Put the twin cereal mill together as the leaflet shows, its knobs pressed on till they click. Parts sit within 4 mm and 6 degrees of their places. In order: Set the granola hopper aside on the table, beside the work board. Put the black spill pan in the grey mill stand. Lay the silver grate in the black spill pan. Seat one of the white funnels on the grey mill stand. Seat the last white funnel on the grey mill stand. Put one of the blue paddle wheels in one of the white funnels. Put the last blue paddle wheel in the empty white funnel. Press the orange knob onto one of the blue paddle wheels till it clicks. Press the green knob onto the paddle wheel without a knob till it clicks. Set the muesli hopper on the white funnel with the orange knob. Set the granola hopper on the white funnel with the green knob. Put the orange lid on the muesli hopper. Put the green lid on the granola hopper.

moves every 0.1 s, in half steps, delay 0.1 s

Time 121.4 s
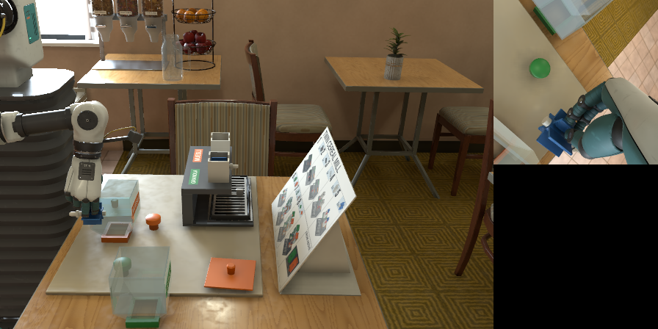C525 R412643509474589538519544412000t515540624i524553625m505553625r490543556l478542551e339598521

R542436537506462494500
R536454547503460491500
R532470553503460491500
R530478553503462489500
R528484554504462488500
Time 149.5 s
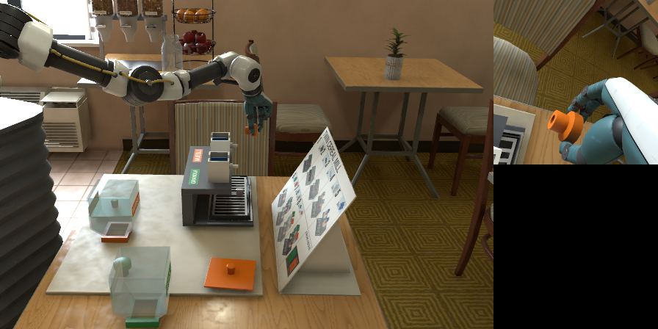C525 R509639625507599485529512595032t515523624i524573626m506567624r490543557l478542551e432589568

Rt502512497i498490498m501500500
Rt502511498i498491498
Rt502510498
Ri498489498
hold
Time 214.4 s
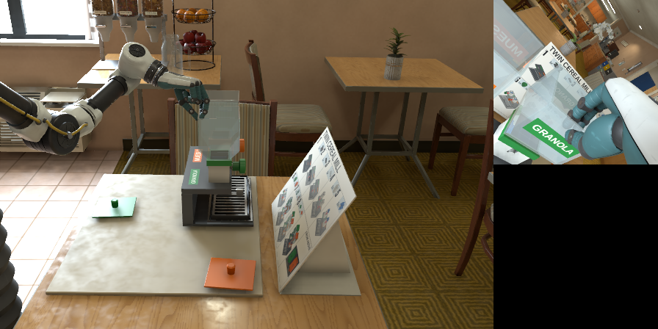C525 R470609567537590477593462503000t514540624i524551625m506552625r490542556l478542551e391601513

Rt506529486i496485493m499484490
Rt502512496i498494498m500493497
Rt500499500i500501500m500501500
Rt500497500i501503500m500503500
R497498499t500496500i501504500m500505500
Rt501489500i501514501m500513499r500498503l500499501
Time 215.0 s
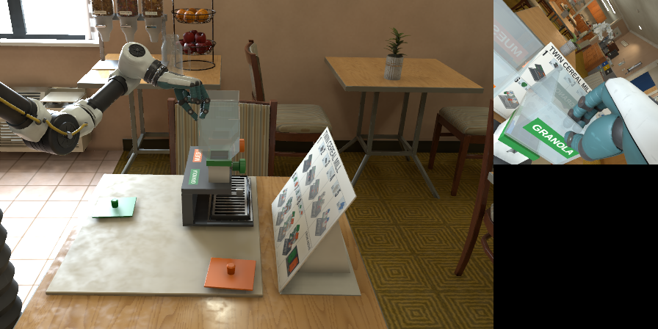C525 R471609567538590477592462503004t514536624i524554625m506556626r490542556l478542551e391601513

Rt501489500i500512500m500511500r500498506l501498505
Rt501494500i500508499m500507499r500498506l500499504
Ri500502499m500501500r500500503l500499503
Rr500500502l500500502
R496494499t500501500r500500502
R496478499l501500502
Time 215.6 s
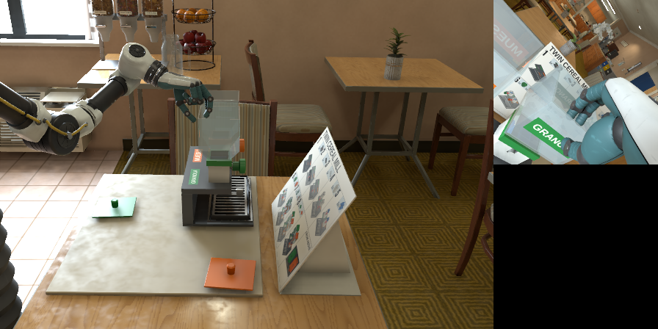C525 R471609567538590477592462503023t515528624i524565625m506566625r490540563l478540556e391601512

R497454499r500500502
R497428499r500500502l500500502
R499416496r500500502l500500502
R505438477499502503500
R514476451497502505500t500494500i500506500m500505500
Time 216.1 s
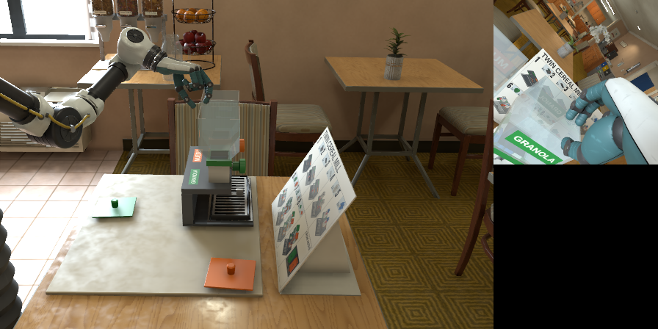C525 R471595567538590477592462503022t515528624i524565625m506566625r490540566l478540559e394597516

R521520430498502507500t500492500i500508500m500508500
R526552418500502506500
R527570415498504507500
R526572418498504507500
R524572420498504507500
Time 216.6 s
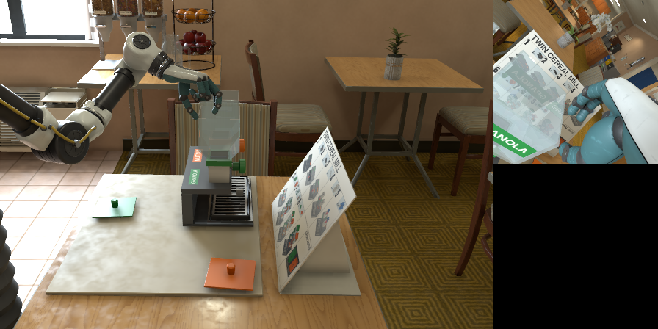C525 R477605548531592475595468501038t515521624i524573625m506573625r490540566l478540559e400607499

R524574420498502507500
R524574420498502507500
R524574420500502506500
R524574420500504506500
R526574420498504507500
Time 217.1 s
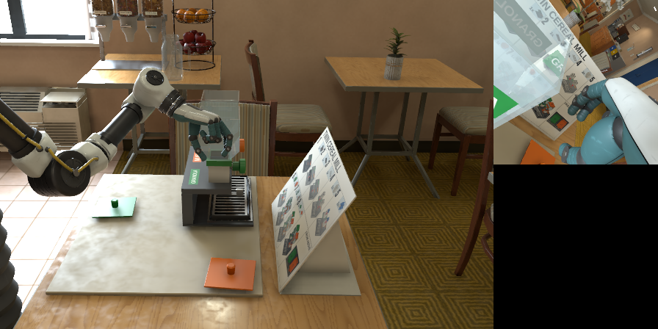C525 R484625528525593473597474499038t515520624i524573625m506573625r490540566l478540559e406614475

R526574420498502507500
R524574420498502507500
R525576422500502506500
R524576425500502506500
R521580434500502506500
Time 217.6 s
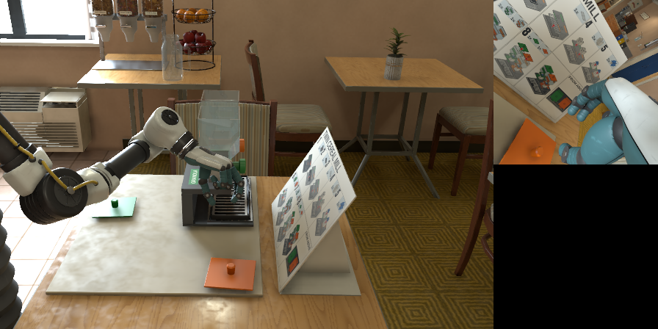C525 R490646507518594472598480497038t515520624i524573625m506573625r490540566l478540559e411612454

R516578446499502504500
R508566468499502503500
R501550485
R499526498
R498508501
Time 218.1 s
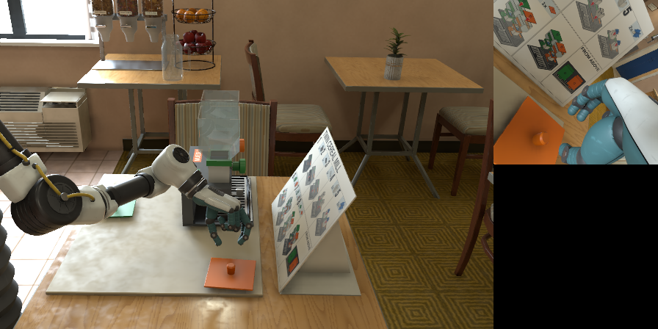C525 R493663497515595471599483496038t515520624i524573625m506573625r490540566l478540559e409613450

hold
hold
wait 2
R499496503
R501496502
hold
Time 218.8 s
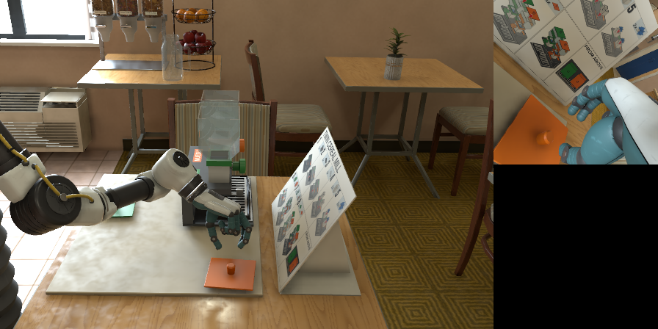C525 R494664497515595471598483496038t515520624i524573625m506573625r490540566l478540559e409613451

hold
hold
R497518499
R499540496
R499554492501500502500
R502552493
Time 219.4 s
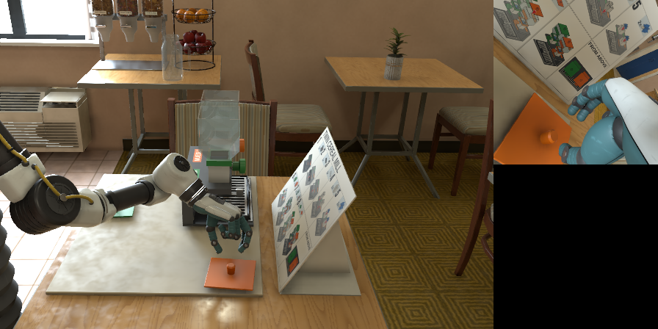C525 R494669497515595471599483496038t515520624i524573625m506573625r490540566l478540559e408614453

R502546493
R501534496
R499516496
hold
hold
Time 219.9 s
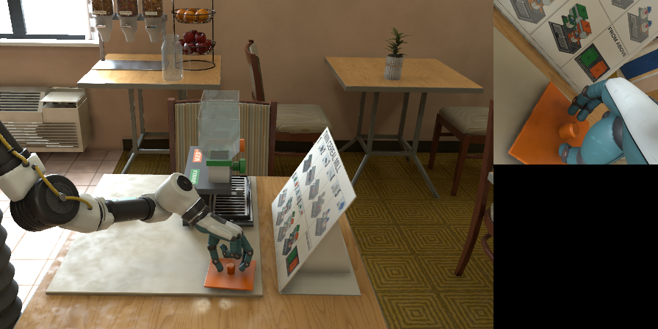C525 R495679495514595471599484496038t515520624i524573625m506573625r490540566l478540559e407615456

R498496501t500505500i500495500m500494500
Rt500512500i500489500m500488500
Ri500489500m500488500
Rt500509500m500495500
Rt501500500i500495500m500496500
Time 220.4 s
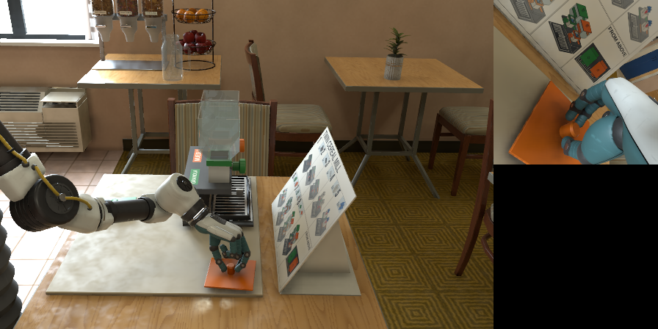C525 R495679495514595472599484496016t515531624i524562625m506562626r490540566l478540559e407615456

Rt501501499i499500500m500498499
Rt501506498i499498499m500495498r500500497l500500498
Rt501513496i499496498m500494497l501500497
Rt500509498i499497499m500496498r500500497
Rt500510497i499496499m500495498r500500497l501501498
